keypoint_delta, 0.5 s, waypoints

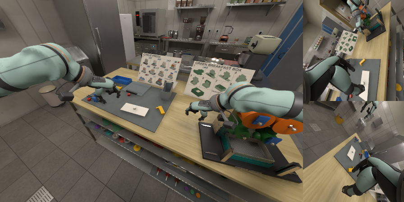R 195 348 316, 7 98 20, -84 -5 55, 29, tips 12 11 105, 13 68 106, 5 37 62. L -164 252 326, -5 98 20, -86 6 -50, 28, tips 12 -11 104, 13 -67 105, 5 -37 62. Base. Camera 548, 0 63 77, 100 0 0

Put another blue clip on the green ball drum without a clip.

R506500498496501503503501498t500499500i500500500m500500500 L507498498502500502495501497t500500500i501500500m500500500 B548554525
